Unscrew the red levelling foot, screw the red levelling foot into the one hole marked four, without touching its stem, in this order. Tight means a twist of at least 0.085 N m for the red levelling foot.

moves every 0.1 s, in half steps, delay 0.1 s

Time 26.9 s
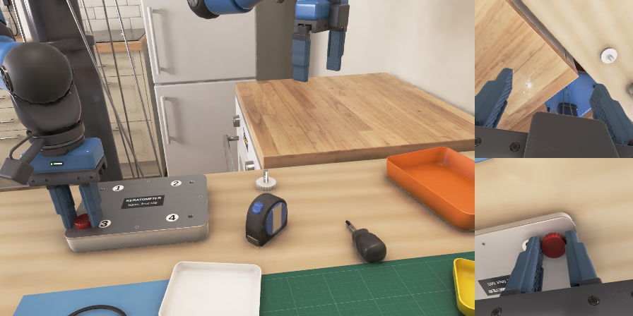C528 R436587360500600500401500485029e382526419 L537548418500600500426500433094e483513472

R498496502500440500508
R498496502500480500500
hold
hold
R500500500
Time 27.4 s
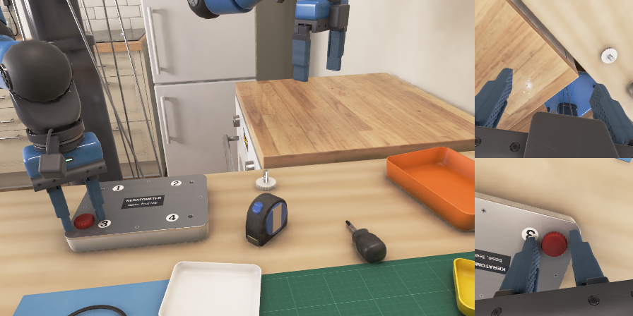C528 R436586360500600500414500449037e382526419 L537548419500600500426500433094e483513472

hold
hold
hold
hold
hold
R498500500500546500500
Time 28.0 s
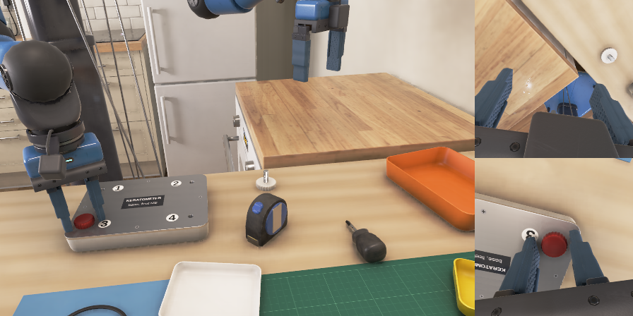C528 R436586360500600500414500450037e382526419 L537548419500600500426500433094e483513472

R498500500500592500500
R500500500500606500500
R500500500500608500500
R500498500500608500500
R500498500500608500500
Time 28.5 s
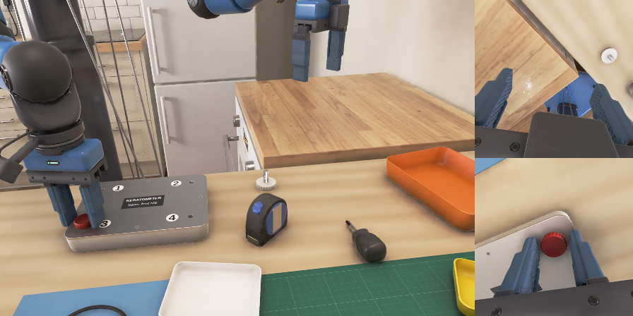C528 R436586360500600500403500524037e382526419 L537548419500600500426500433094e483513472

R500500500500608500500
R500500500500608500500
R500500500500608500500
R500500502500608500500
R500500502500608500500
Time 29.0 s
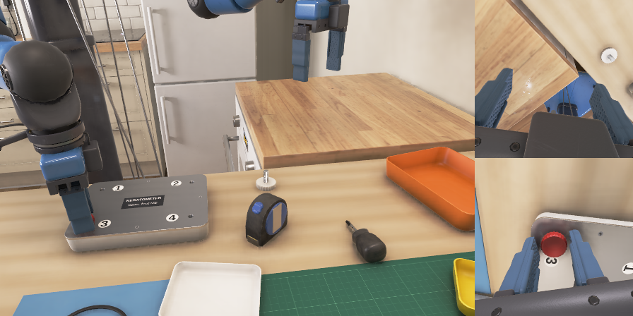C528 R436586360500600500472500596037e382526419 L537548419500600500426500433094e483513472

R498498500500608500500
R498498500500608500500
R500500500500608500500
R500500500500608500500
R500500500500606498500
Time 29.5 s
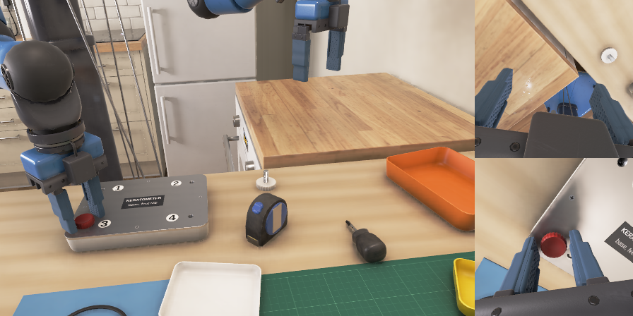C528 R436586360500600500569500572037e382526419 L537548419500600500426500433094e483513472

R500500500500608498500
R500500500500608500500
R500498500500608500500
R500500500500608500500
R500500500500608500500
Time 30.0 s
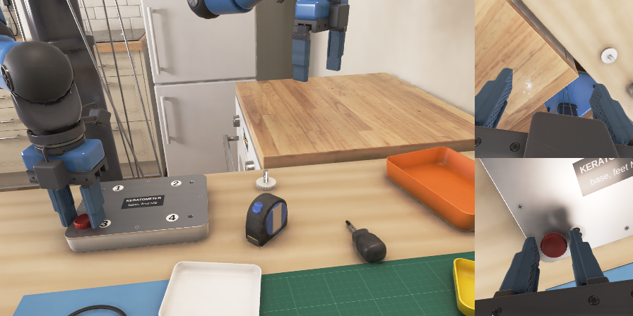C528 R436586360500600500597500477037e382526419 L537548419500600500426500433094e483513472

R500500500500608500500
R498500500500608500500
R498500500500608498500
R500498502500608498500
R500498502500608500495
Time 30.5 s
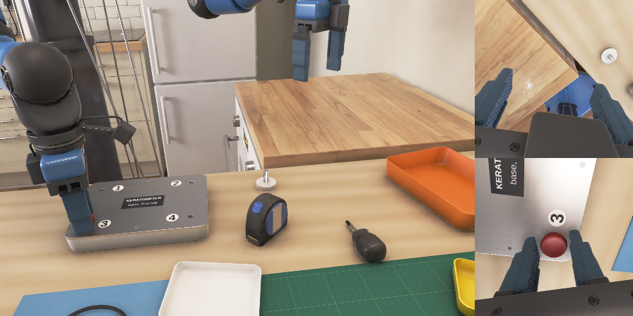C528 R436587360500600500529500404037e382526419 L537548419500600500426500433094e483513472

R500500500500606500500
R500500500500598500495
R500500500500562500500
R500500500500522500500
R500500500500504500495
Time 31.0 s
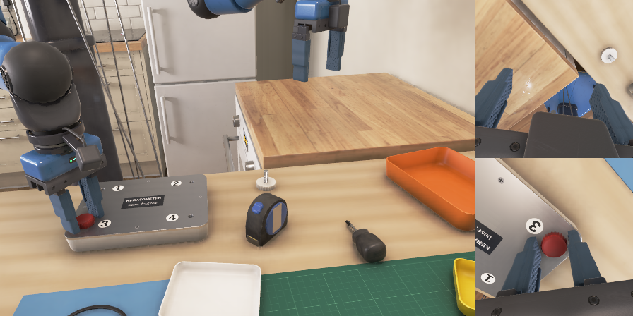C528 R436586360500600500444500417032e382526419 L537548419500600500426500433094e483513472

hold
R500498500500498500495
hold
R500498500500500500495
hold
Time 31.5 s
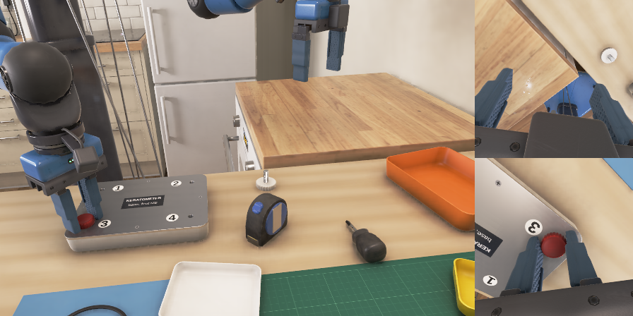C528 R436587360500600500443500418029e382526419 L537548419500600500426500433094e483513472

R500498500500500500504
R500498500500492500500
R500498500500454500500
R500498500500412500500
R500498500500396500500
R500498500500394500500
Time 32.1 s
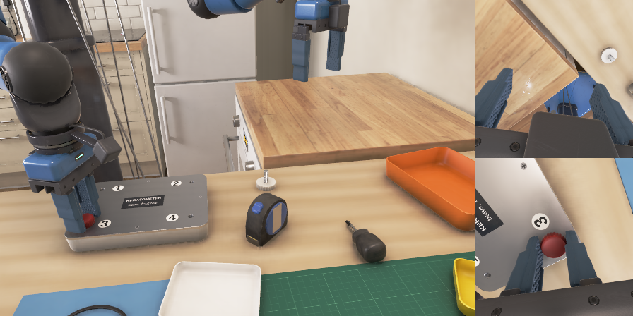C528 R436587360500600500485500401029e382526419 L537548419500600500426500433094e483513472

R500498500500392500500
R500498500500392500500
R500498500500392500500
R500498500500392500500
R500498500500392500500
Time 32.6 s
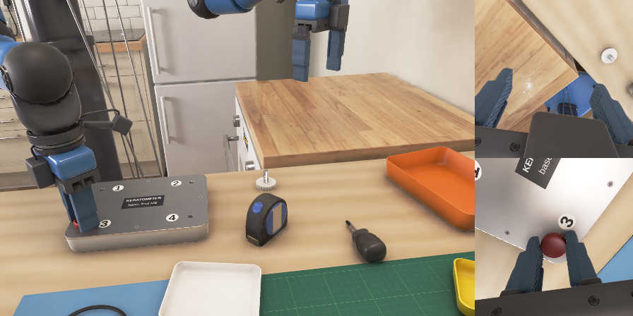C528 R436586360500600500578500437029e382526419 L537548419500600500426500433094e483513472

R500498500500392500500
R500498500500392500500
R500498500500392500500
R500498500500392500500
R500498500500392500500
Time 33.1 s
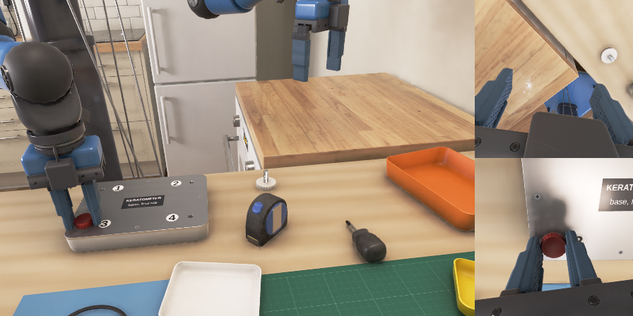C528 R436586360500600500593500536029e382526419 L537548419500600500426500433094e483513472

R500498500500392500500
R500498500500392500500
R500498500500392500500
R500498500500394500500
R500498500500392500500
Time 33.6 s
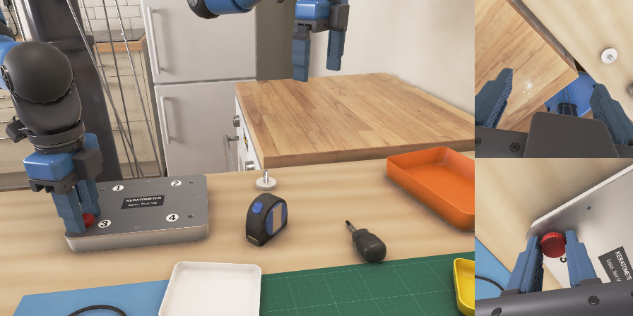C528 R436586360500600500516500599029e382526419 L537548419500600500426500433094e483513472

R500498500500392500500
R500498500500392500500
R500498500500392500500
R500498500500392500500
R500498500500392500500
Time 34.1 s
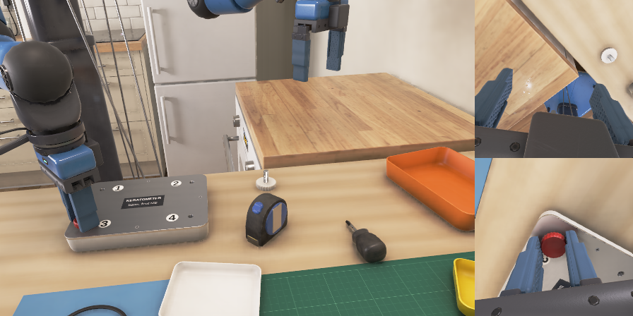C528 R436586360500600500422500563029e382526419 L537548419500600500426500433094e483513472

R500498500500392500500
R500498500500392500500
R500498500500392500500
R500498500500400500510
R500498500500440500508
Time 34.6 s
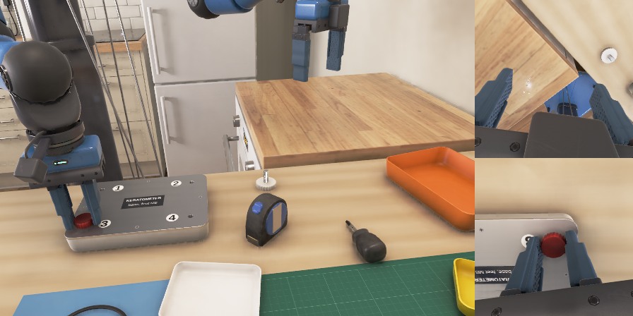C528 R436586360500600500406500465029e382526419 L537548419500600500426500433094e483513472

R500498500500480500500
hold
hold
hold
hold
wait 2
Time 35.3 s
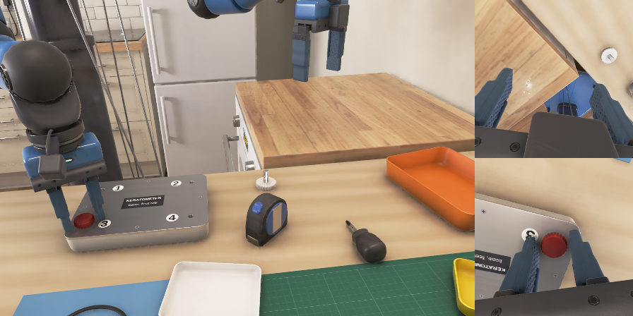C528 R436586360500600500414500449037e382526419 L537548419500600500426500433094e483513472

hold
R498500502
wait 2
R500500500
hold
R500500500500508500500
R500500500500546500500
R500500500500586500500
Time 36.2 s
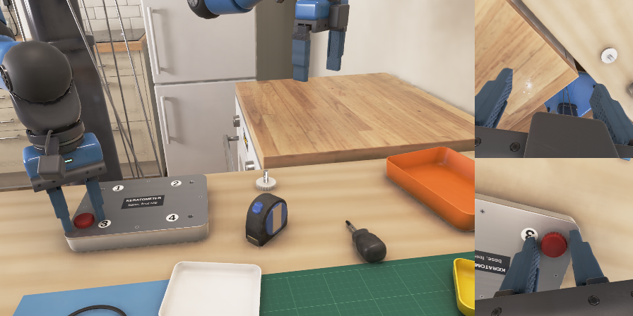C528 R436586360500600500412500452037e382526419 L537548419500600500426500433094e483513472

R500500500500604500500
R500500500500608500500
R500498500500608500500
R498498500500608500500
R498500500500608500500
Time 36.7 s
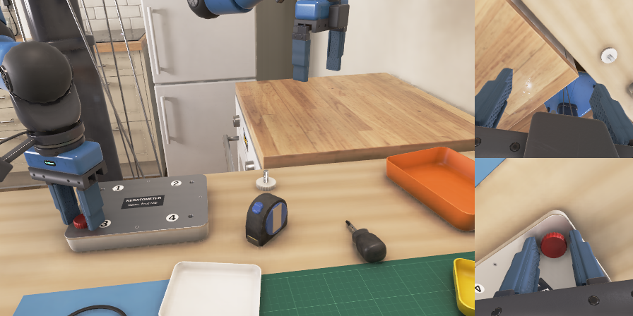C528 R436586360500600500410500543037e382526419 L537548419500600500426500433094e483513472

R500500500500608500500
R500500502500608500500
R500500502500608500500
R500500500500608500500
R500500500500608500500
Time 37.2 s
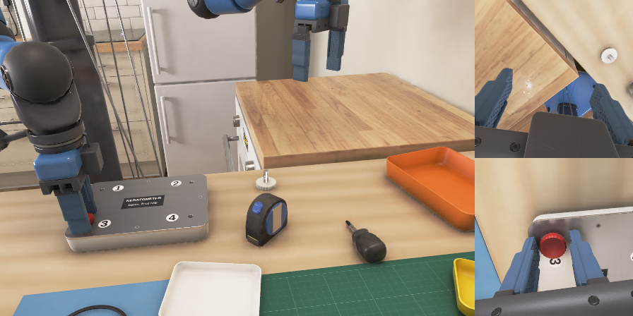C528 R436586360500600500493500600037e382526419 L537548419500600500426500433094e483513472

R500500500502608500500
R500500500502606500500
R498498500500608500500
R498498500500608500500
R500500500500608500500
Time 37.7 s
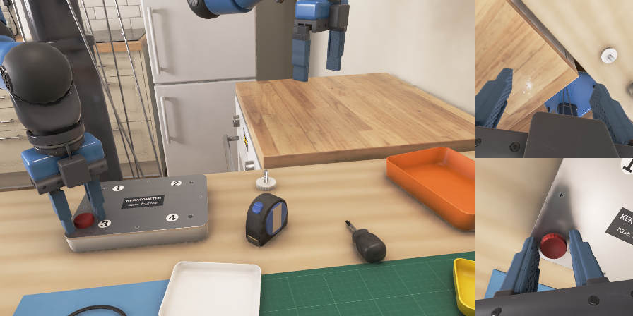C528 R436586360500600500583500556037e382526419 L537548419500600500426500433094e483513472

R500500500500608500500
R500500500500606500500
R500500500500608500500
R500500500500608500500
R500500500500608500500
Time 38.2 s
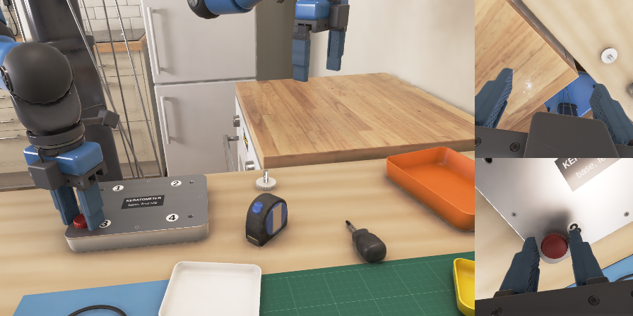C528 R436587360500600500590500457037e382526419 L537548419500600500426500433094e483513472

R500498500500608500500
R500498502500608500500
R500500502500606500500
R500500500500606500495
R500500500500608500500
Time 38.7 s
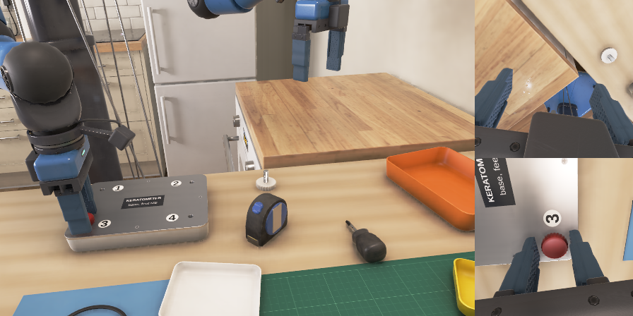C528 R436587360500600500508500400037e382526419 L537548419500600500426500433094e483513472

R498500500500600500495
R498500500500562500500
hold
R500498500498502500495
hold
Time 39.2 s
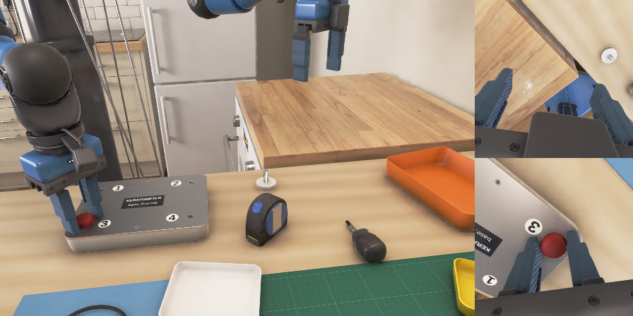C528 R436587360500600501443501418032e382526419 L537548419500600500426500433094e483513472

R500500500500500500495
hold
hold
R500500502500500500495
hold
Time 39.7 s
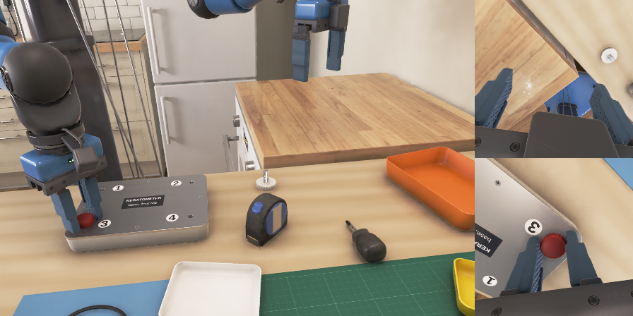C528 R436587360500600500443500418029e382526419 L537548419500600500426500433094e483513472

R500500500500500500495
hold
R500500500500500500504
R500500500500492500500
R500500500500454500500
R500500500500412500500
R500500502500394500500
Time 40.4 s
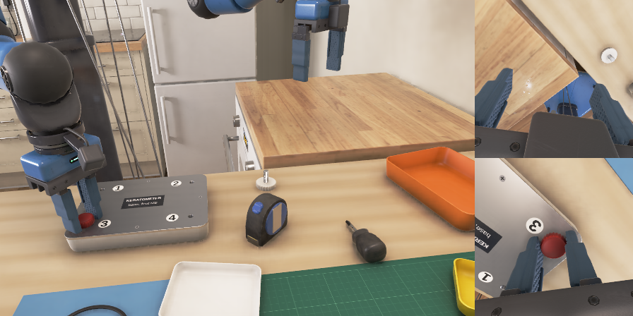C528 R436587360500600500456500410029e382526419 L537548419500600500426500433094e483513472

R500500502500392500500
R500500502500394500500
R500500502500392500500
R500500502500392500500
R500500502500392500500
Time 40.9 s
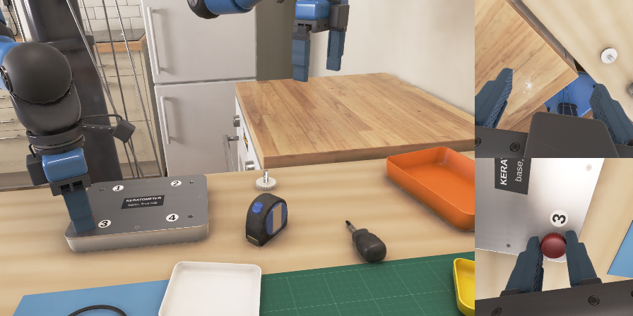C528 R436587360500600500555500416029e382526419 L537548418500600500426500433094e483513472

R500500502500392500500
R500500502500392500500
R498500502500392500500
R498500502500392500500
R498500502500392500500
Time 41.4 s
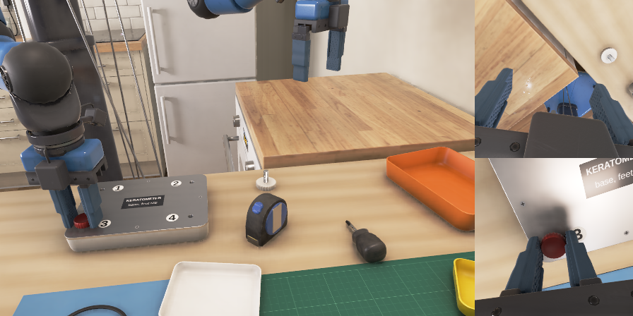C528 R436587360500600500600500505029e382526419 L537548418500600500426500433094e483513472

R498500502500392500500
R498500502500392500500
R498500502500392502500
R498500502500392502500
R498500502500392500500
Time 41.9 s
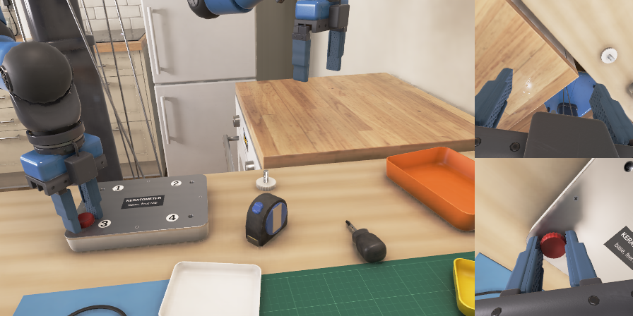C528 R436586360500600500546500589029e382526419 L537548419500600500426500433094e483513472

R498498502500392500500
R498498502500392500500
R498498500500394500500
R498498500500394500500
R498498500500392500500
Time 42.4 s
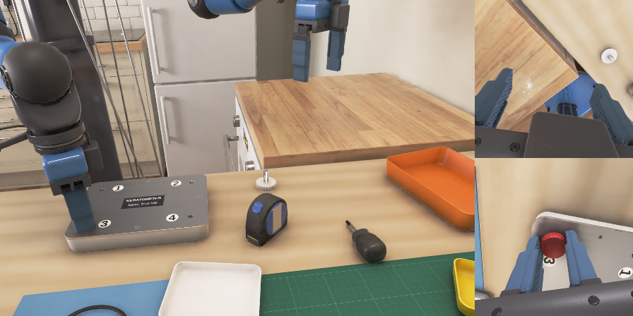C528 R436586360500600500446500584029e382526419 L537548418500600500426500433094e483513472

R498498500500392500500
R498498500500392500500
R498498500500392500500
R498498500500392500500
R500498500500400500510
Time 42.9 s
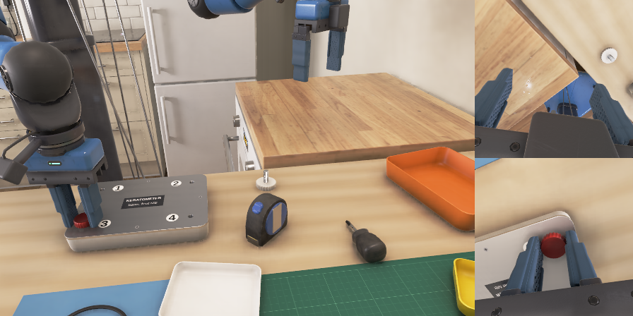C528 R436586360500600500400500495029e382526419 L537548419500600500426500433094e483513472

R500498500500438500508
hold
hold
hold
hold
hold
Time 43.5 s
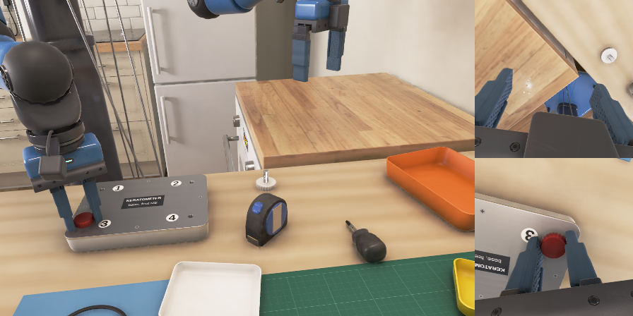C528 R436586360500600500414500450029e382526419 L537548419500600500426500433094e483513472

hold
hold
hold
R498500500500546500500
R498500500500592500500
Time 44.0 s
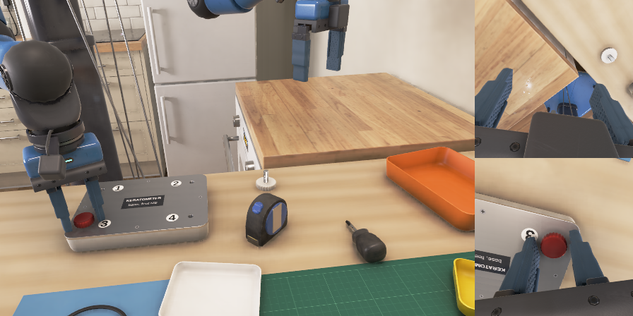C528 R436586360500600500411500454037e382526419 L537548419500600500426500433094e483513472

R500500502500606500500
R500500502500608500500
R500500500500608500500
R500500500500608500500
R500500500500608500500
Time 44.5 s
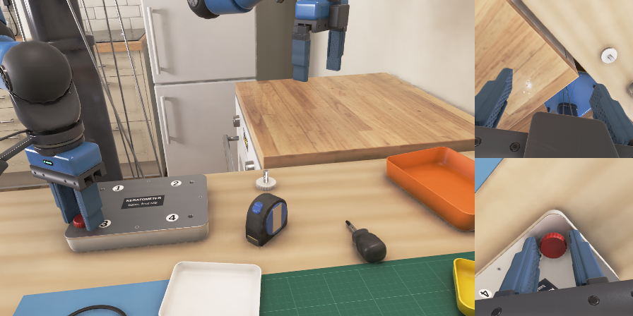C528 R436586360500600500415500553037e382526419 L537548419500600500426500433094e483513472

R500500500500608500500
R500498500500606500500
R498498500500608500500
R498500500500608500500
R500500500500608500500
